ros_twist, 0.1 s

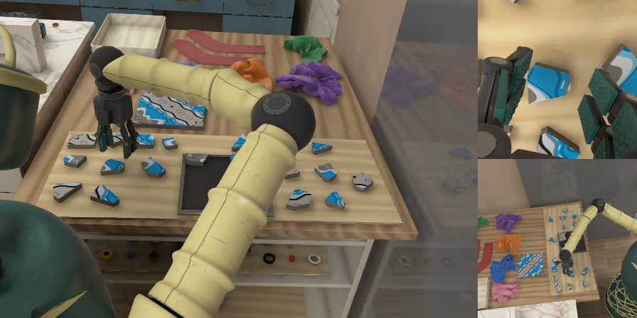R 522 339 895, 0 -1 -100, 33 -94 1, 59. Base. Camera -63 -492 1615, 64 47 -60, 63 -77 6

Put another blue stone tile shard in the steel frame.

twist: {linear: {x: -0.197, y: 0.188, z: -0.006}, angular: {x: 0.00, y: 0.00, z: 0.00}}
gripper: {position: 0.059}
cmd_vel: {linear: {x: 0.000, y: 0.000}, angular: {z: 0.00}}
